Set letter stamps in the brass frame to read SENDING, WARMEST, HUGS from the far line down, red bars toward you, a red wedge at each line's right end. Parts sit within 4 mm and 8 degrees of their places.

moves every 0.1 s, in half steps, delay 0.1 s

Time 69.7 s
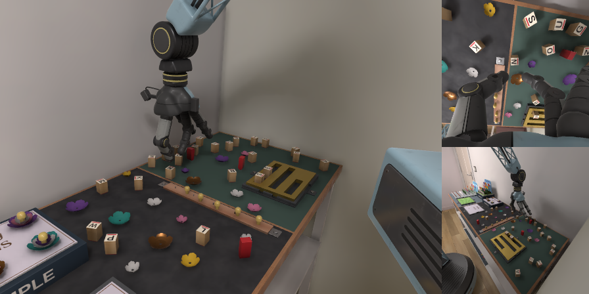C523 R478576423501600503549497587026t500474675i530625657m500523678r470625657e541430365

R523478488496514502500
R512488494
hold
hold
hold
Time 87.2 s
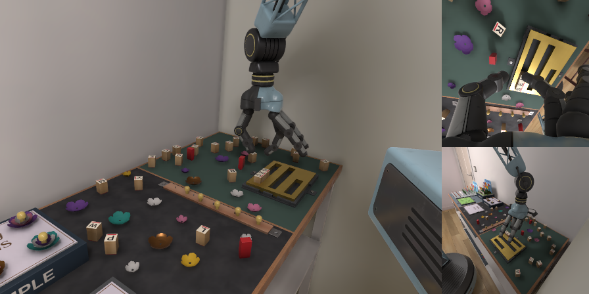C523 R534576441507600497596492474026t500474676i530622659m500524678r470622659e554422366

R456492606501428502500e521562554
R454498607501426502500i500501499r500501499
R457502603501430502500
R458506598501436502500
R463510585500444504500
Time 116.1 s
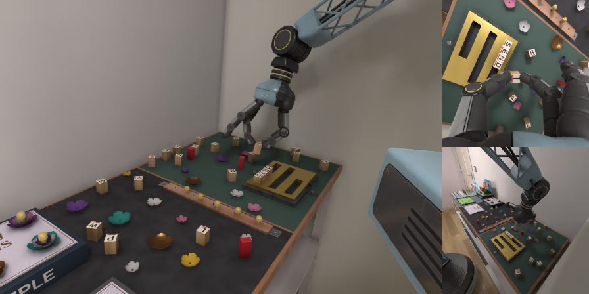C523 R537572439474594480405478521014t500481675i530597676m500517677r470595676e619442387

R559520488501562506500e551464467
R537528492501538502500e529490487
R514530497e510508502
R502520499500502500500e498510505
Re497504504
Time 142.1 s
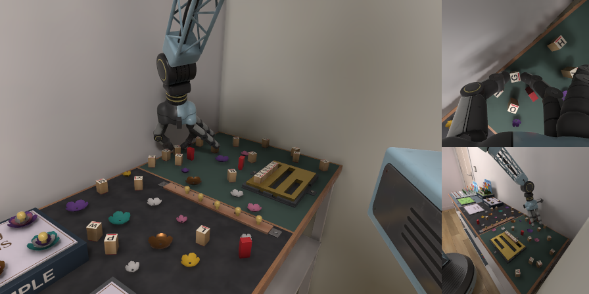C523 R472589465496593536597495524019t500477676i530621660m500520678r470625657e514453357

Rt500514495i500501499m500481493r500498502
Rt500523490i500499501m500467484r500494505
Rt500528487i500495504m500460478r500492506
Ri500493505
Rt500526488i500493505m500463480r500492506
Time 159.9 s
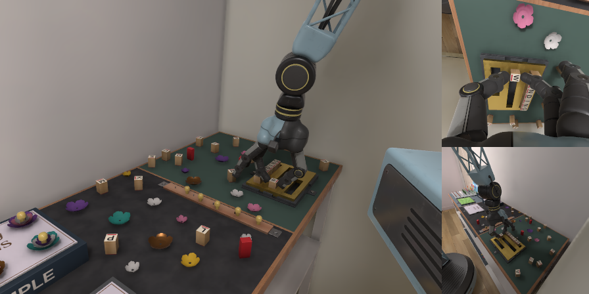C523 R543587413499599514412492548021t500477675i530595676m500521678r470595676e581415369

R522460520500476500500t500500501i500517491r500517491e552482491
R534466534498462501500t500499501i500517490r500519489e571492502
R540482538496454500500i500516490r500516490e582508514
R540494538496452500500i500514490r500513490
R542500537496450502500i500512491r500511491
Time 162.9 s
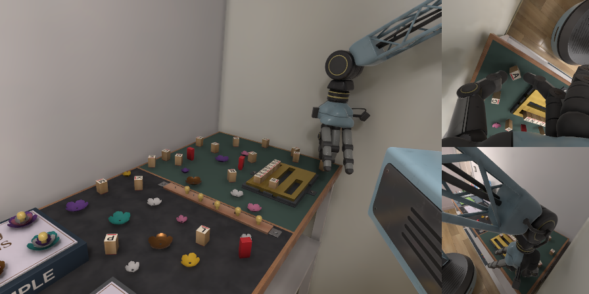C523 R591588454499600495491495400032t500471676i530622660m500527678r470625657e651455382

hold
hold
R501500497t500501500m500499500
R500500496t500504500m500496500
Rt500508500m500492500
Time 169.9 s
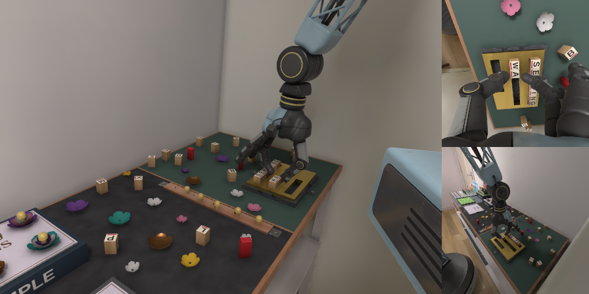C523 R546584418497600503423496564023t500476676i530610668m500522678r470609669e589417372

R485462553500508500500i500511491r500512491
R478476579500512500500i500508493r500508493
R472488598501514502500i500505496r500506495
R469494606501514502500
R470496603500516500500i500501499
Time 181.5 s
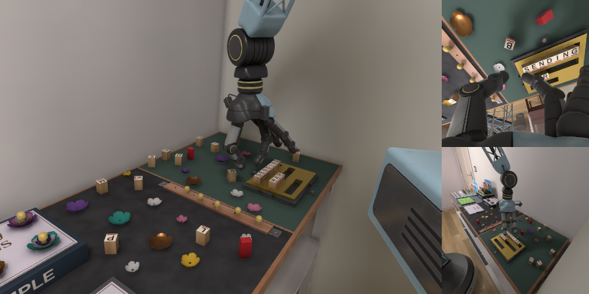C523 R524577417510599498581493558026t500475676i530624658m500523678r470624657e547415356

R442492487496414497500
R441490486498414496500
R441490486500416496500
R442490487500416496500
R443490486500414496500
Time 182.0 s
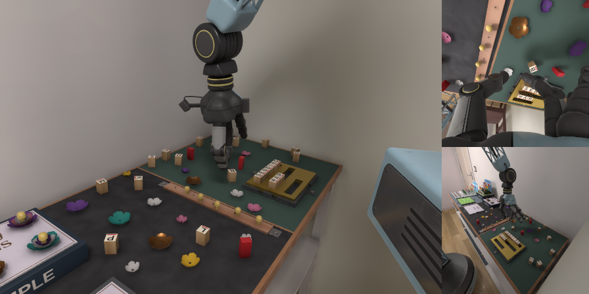C523 R508574414513599505514493599026t500475676i530624657m500523678r470624657e545415354

R444490488500414496500
R443488486503414496500e505498502
R443488486503416496500
R444488488503416496500
R444488488504414498500
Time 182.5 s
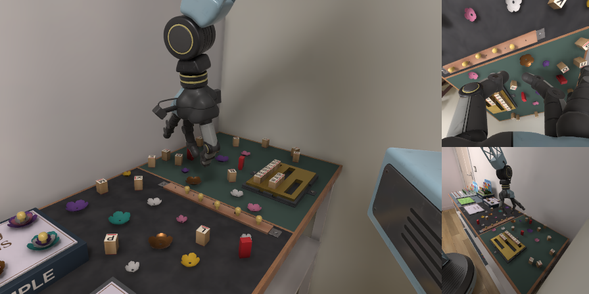C523 R492572411509598515438494578026t500475676i530624657m500523678r470624657e545415354

R444488488504414498500
R446488487504414498500
R444488488504414500500
R445488490504414500500
R447486489503416501500
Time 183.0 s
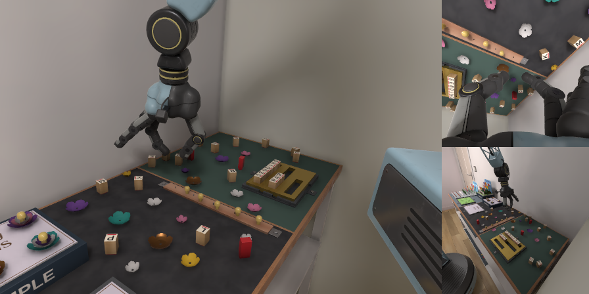C523 R477569408496598521400494508026t500475676i530624657m500523678r470624657e549415357

R447486489504416503500
R449488493505420504500
R451488492505422504500e547540557
R451488492502424504500e550550562
R454490494502424504500
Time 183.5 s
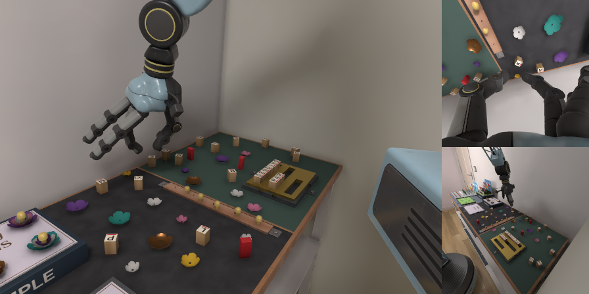C523 R462565405480597516423495436026t500475676i530624657m500523678r470624657e559422368

R452490494502426504500
R452490494500428504500
R454492494500430504500
R454496494501430506500
R452502494501430506500
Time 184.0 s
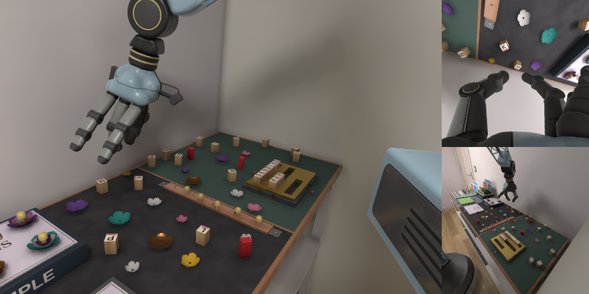C523 R449562403472596500482495402026t500475676i530624657m500523678r470624657e567440383

R448524500500434504500
R447546503497438504500
R462562501499458503500e464598521
R482568500501482502500
R497558499501496502500
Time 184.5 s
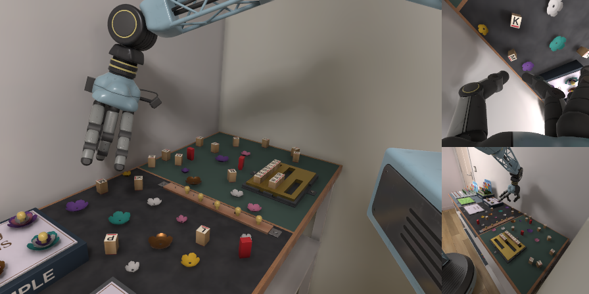C523 R436571403474595484537494407026t500475676i530624657m500523678r470624657e561466392

R500542500
R502524499
hold
hold
R500500500
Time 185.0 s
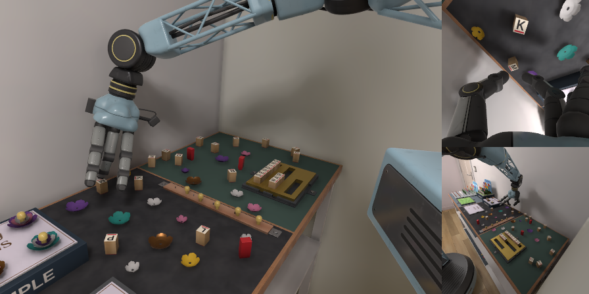C523 R436580402474595483539495408026t500475676i530624657m500523678r470624657e560472393

R498502501t500499500m500501500
R496518502t500496500m500504500
R497536504
R497542504
R499534503m500501500
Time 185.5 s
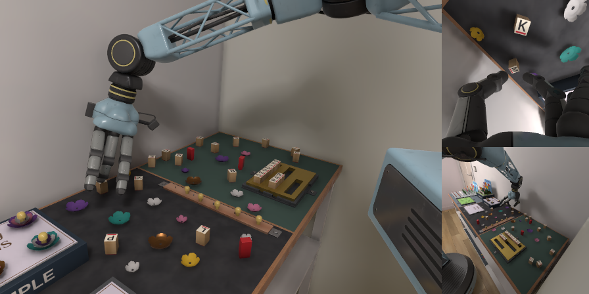C523 R435584403474595483539495408031t500472676i530624657m500526678r470624657e558474393

R502518499
R502506499
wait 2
Rt500501500m500498500
R502498499t500505500m500494500
Rt500508500m500491500
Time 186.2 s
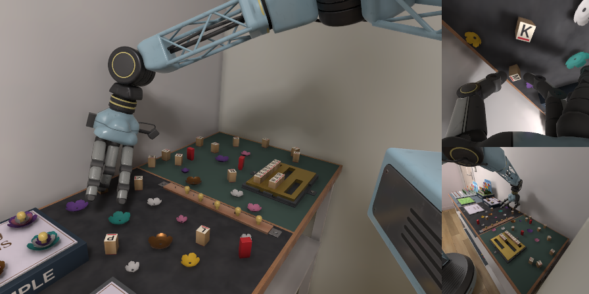C523 R435589403473595483539495408033t500471676i530624657m500527678r470624657e557477393

Rt500510500m500494500
R500498500t500505500m500494500
Rt500505500
Rt500508496i500497503m500483493r500497503
Rt500517492i500493506m500470485r500494505
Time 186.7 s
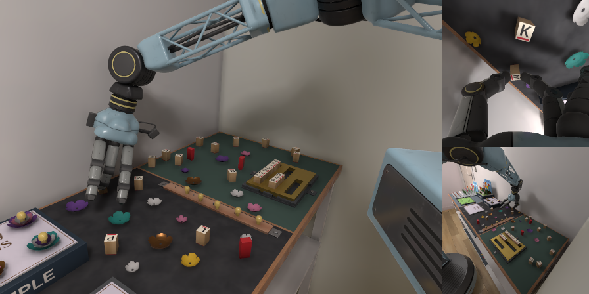C523 R435589403473595483539495408018t500479676i530624657m500520679r470624657e557477393

Rt500519491i500493506m500469484r500493506
Rt500518493i500492506m500472487r500492506
Ri500492506r500492506
Rt500518493i500492506m500471486r500492506
R500496500i500492505r500492505
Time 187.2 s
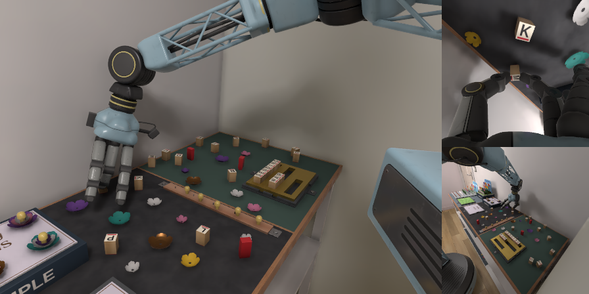C523 R435589403473595483539495408014t500480675i530615665m500517678r470615664e557477393

R500482500i500492505r500492505
R504464500500502500500t500517493i500492505m500472487r500492505
R523448501500514500500i500492505r500492505
R546442506499528498500i500492504r500492505e550434501
R576450512497548499500
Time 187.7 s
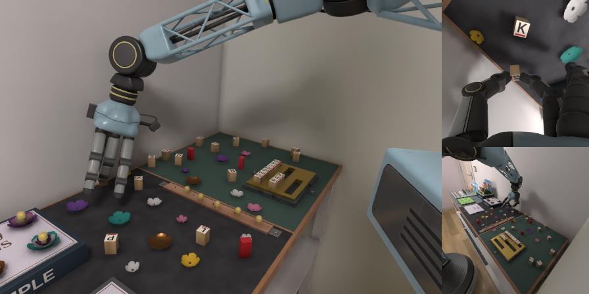C523 R437582403473595485535495406014t500480675i530603672m500517678r470604672e560471393

R600462518496564500500
R612476521496572500500i500496501
R612484521495574498500
R612492521495574498500
R612494521496574500500
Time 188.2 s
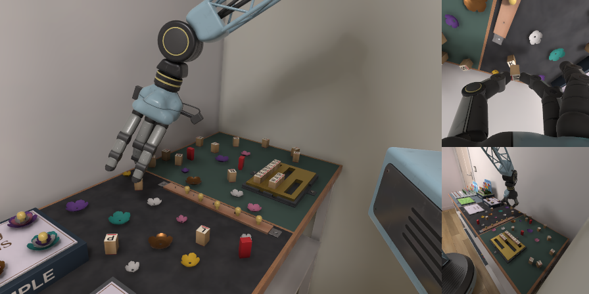C523 R462573408468595500478492403014t500480675i530595676m500517678r470598675e578443387

R613496523496574500500
R614496524494576501500
R616498523496578500500
R619496522496580502500
R617496523496580502500
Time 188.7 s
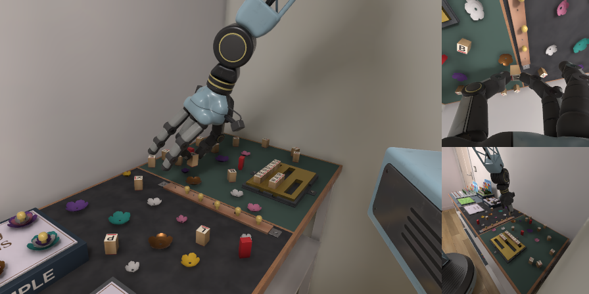C523 R493572414472595517420487441014t500480675i530594676m500517678r470598676e577416370

R618496524498578501500
R617498525498578501500
R616498523499580503500
R618502527501580502500
R615504526500578500500
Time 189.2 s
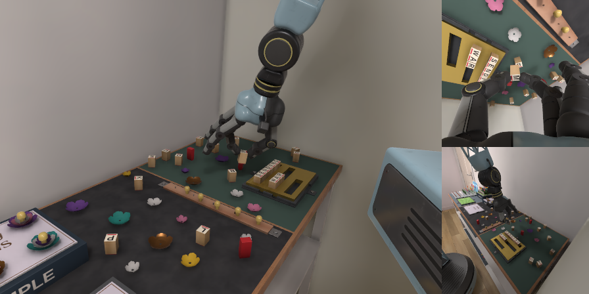C523 R526571420486594531402482511014t500480675i530594676m500517678r470598676e564404353

R601510522500570500500
R586518518500558500500
R561526513502542499500
R531532507501524497500
R510530502
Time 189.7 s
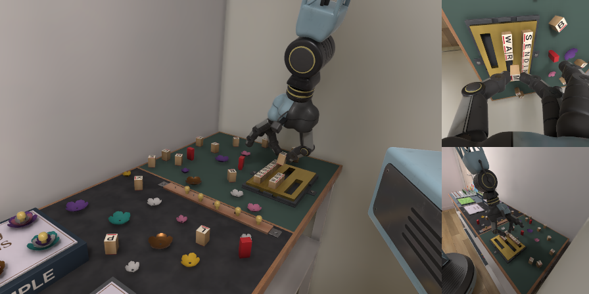C523 R551574426503594534425479563014t500480675i530594676m500517678r470598676e555406350

hold
hold
R499500498
hold
hold
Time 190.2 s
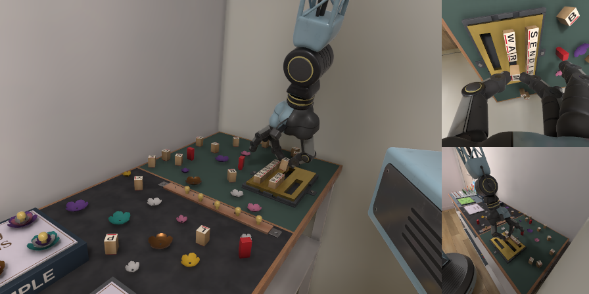C523 R553578426505594534427480566014t500480675i530594676m500517678r470598676e551409351

R500520500
R501538502501500502500
R501536502
R502520499
R505508497
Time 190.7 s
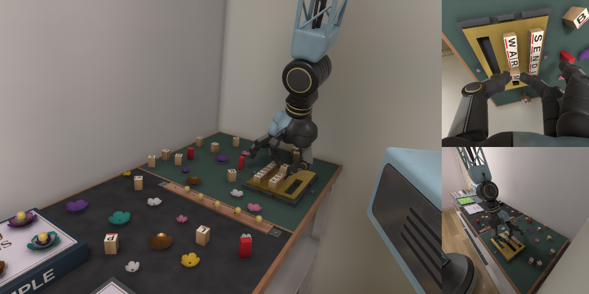C523 R552584427505594534427480566014t500480675i530594676m500517678r470598676e547414354

R505508497499500498500
R498508501492500488500
R493508504485500481500
R491506500488500481500
R492502497494500488500
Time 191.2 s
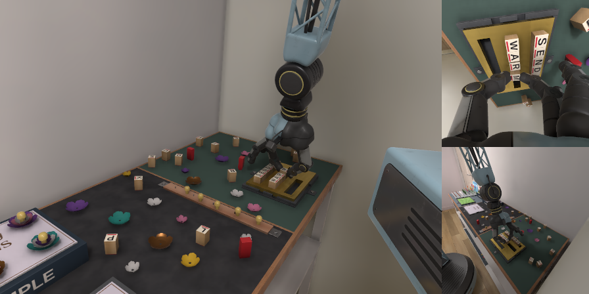C523 R552586427511595529426488566014t500480675i530594676m500518678r470598676e546416356

R493500495496500493500
R498502496
R499504498
hold
hold
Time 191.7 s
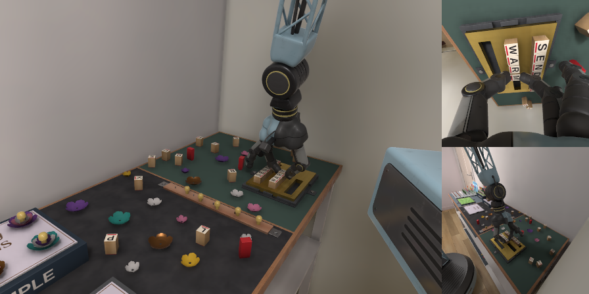C523 R551587426517595526425495567014t500480675i530594676m500517678r470598676e544418356

hold
Rt500509497m500485495
Rt500499500m500499500
Rm500501500
hold
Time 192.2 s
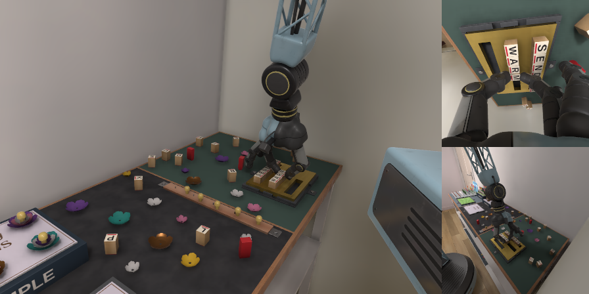C523 R551587426517595526425495567016t500479675i530594676m500519678r470598676e544418356

Rt500500499m500500499
Rt500499500i500502499m500501500r500502499
Rt500497500m500503500
Rm500503500
hold
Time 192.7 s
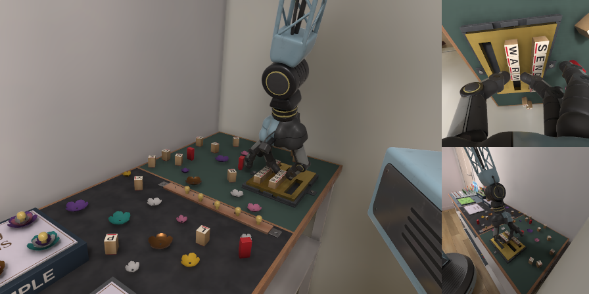C523 R551587426517595526426495567020t500477675i530595675m500520678r470599675e544418356

Rt500500499m500503500
R500490500t500501500
R500474500
R497460511498490501500i500509496r500507496e547470500
R488456533496470502500t500499500i500515492r500514491e578468516
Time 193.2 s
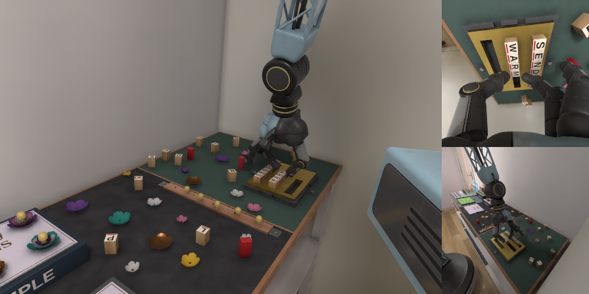C523 R551583426517595526425495566023t500476675i530596675m500523678r470600675e545416355

R482464552495456503500i500521488r500519487e584482528
R478478557493450504500i500519488r500517488e579498536
R474488559493446504500t500499501i500513491r500512490e574510543
R474494559493446504500i500507494r500507494e574518547
R476500558493446504500i500503497e573526550
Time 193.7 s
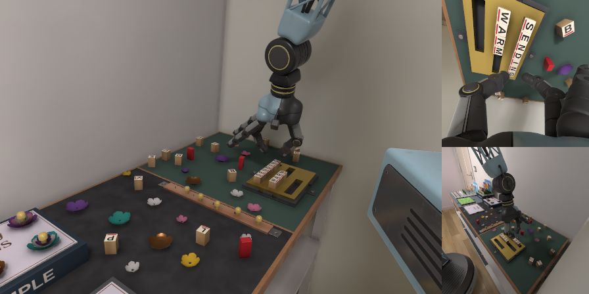C523 R545576440504597525404497528025t500475676i530621660m500523678r470621660e564413362

R475504556493446504500i500503497r500503497e578536554
R473508557492444502500i500505496
R474508563492438502500
R473508570492432502500i500504496r500503497
R472504576491428500500i500501499
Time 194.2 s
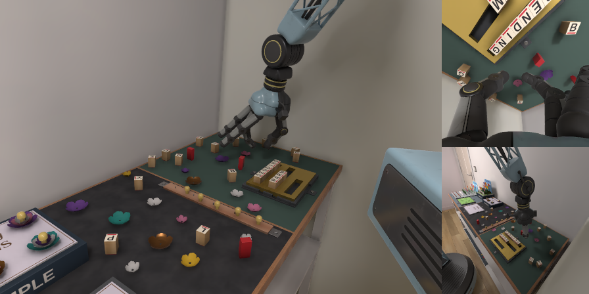C523 R537578455492598516403496475025t500475676i530624657m500523678r470619662e585424377

R471502578490426498500r500503497
R470500576491426496500r500503497
R472498576495426494500r500503497
R470496572496428493500
R470496568496434493500r500505496
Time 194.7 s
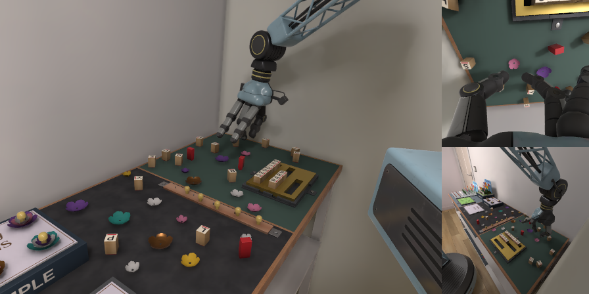C523 R530578476490600501441495419025t500475676i530625657m500523678r470616664e596450392

R472494564499438494500
R474494559499442494500
R476496553501446493500r500505496
R477502548503452492500r500505496
R486514530503470494500
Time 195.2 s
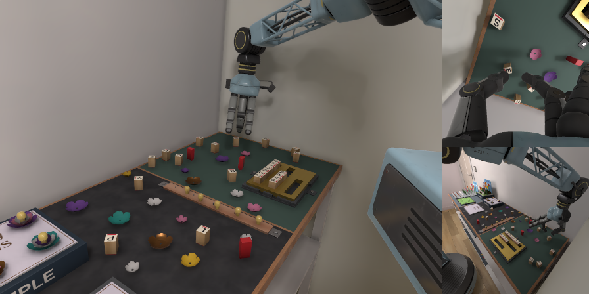C523 R524576490497600494488494401025t500475676i530625657m500523678r470621660e582474398

R495524512503488496500
R499518503502496499500
R498506501
hold
hold
